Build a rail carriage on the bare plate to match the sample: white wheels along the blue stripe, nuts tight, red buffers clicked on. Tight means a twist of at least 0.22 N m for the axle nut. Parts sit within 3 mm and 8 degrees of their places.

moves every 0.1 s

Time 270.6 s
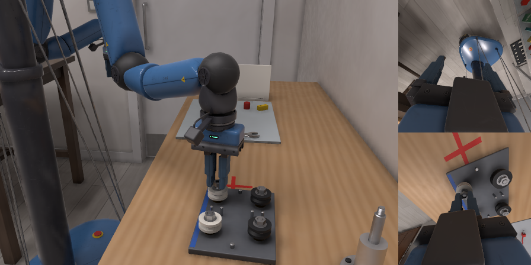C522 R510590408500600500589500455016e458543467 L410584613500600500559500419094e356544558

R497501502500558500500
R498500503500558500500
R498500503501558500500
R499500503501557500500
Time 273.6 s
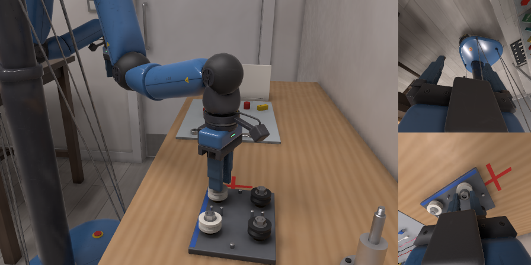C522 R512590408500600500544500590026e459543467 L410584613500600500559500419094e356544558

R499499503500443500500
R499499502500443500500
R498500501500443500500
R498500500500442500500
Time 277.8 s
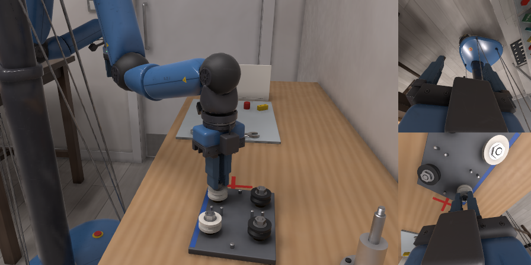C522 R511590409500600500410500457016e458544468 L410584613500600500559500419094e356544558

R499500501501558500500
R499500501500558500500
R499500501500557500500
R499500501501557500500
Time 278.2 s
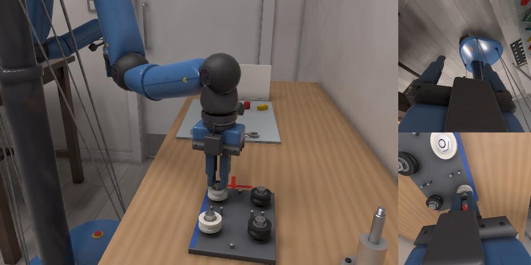C522 R511590409500600500410500543016e458544468 L410584613500600500559500419094e356544558

R499500501501558500500
R499500501500558500500
R500500501500557500500
R500500501501557500500
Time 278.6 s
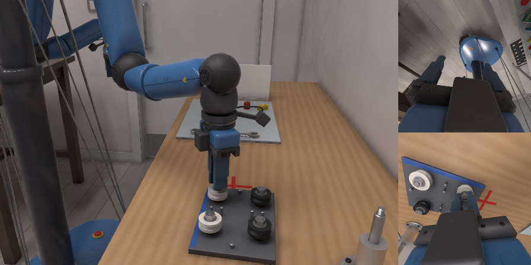C522 R511590409500600500477500597016e458544468 L410584613500600500559500419094e356544558

R500500501500556500500
R499500500500552500500
R499500500501543500510
R499500501500525500500
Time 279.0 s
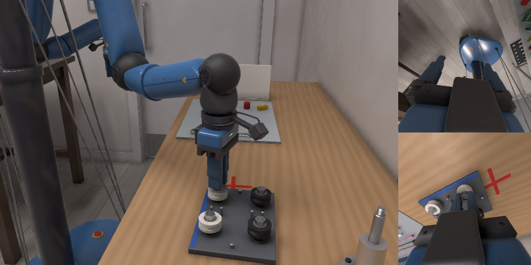C522 R511590409500600500545500589016e458544468 L410584613500600500559500419094e356544558

hold
R500500500500501500500
hold
hold
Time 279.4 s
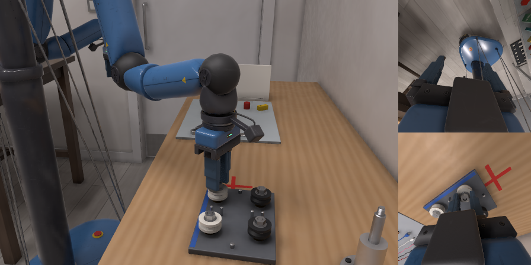C522 R511590409500600500558500581026e458544468 L410584613500600500559500419094e356544558

hold
hold
R500499500500475500500
R500499500500450500500
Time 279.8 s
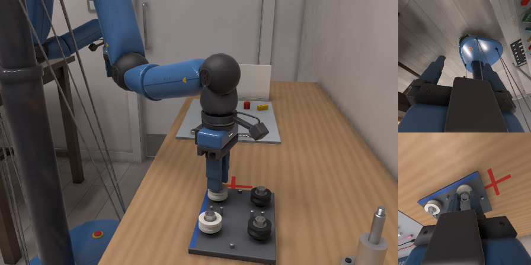C522 R511590409500600500534500594026e458544468 L410584613500600500559500419094e356544558

R500500500500443500500
R500500500500443500500
R500500500500442500500
R500500500500442500500
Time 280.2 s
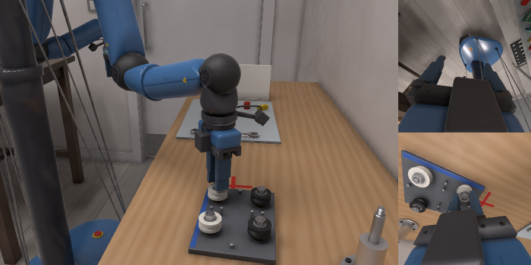C522 R511590409500600500448500586026e458544468 L410584613500600500559500419094e356544558

R500500500500443500500
R500499500500443500500
R499499500500442500500
R499500500500442500500
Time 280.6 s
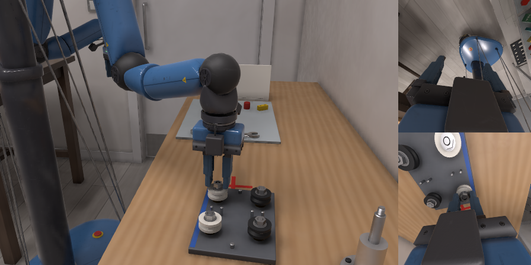C522 R511590409500600500403500525026e458544468 L410584613500600500559500419094e356544558

R500500500500443500500
R500500500500443500500
R500500500500442500500
R500500500500442500500
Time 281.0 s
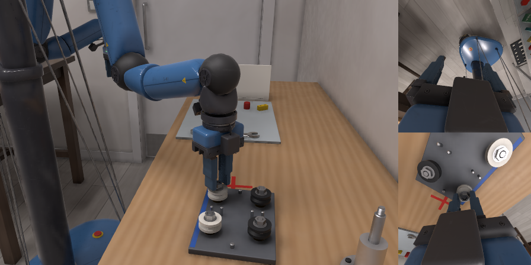C522 R511590409500600500427500432026e458544468 L410584613500600500559500419094e356544558

R500499500500443500500
R500499500500443500500
R500500500500442500500
R500500500500442500500
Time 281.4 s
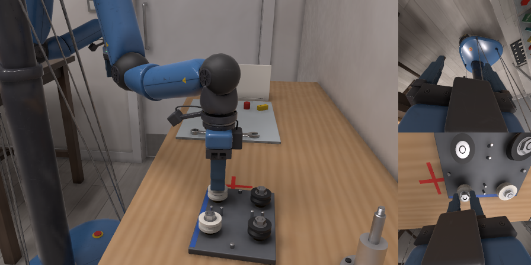C522 R511590409500600500507500400026e458544468 L410584613500600500559500419094e356544558

R500500500500443500500
R500500500500443500500
R500500500499442500500
R500499500499443500500
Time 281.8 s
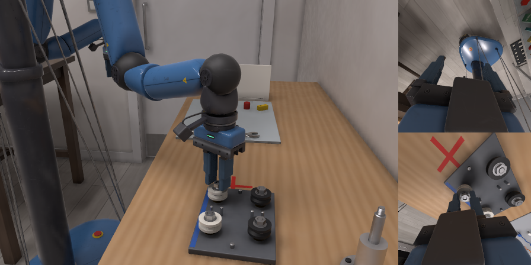C522 R511590409500600500582500443026e458544468 L410584613500600500559500419094e356544558

R500499501500449500500
R500500500500458500474
R500500500500475500500
R500500500500492500500
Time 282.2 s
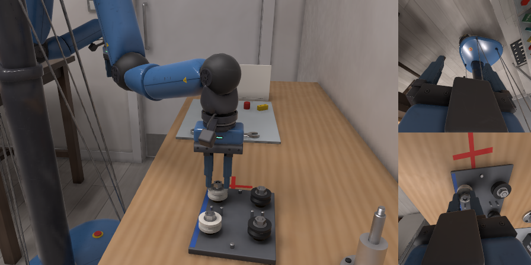C522 R511590409500600500600500490026e458544468 L410584613500600500559500419094e356544558

hold
hold
hold
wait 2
R499500500500524500500
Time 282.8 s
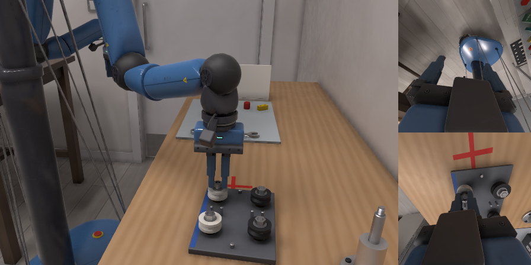C522 R511590409500600500600500490016e458544468 L410584613500600500559500419094e356544558

R499500500500549500500
R499500500500557500500
R499500500500557500500
R499500500500558500500
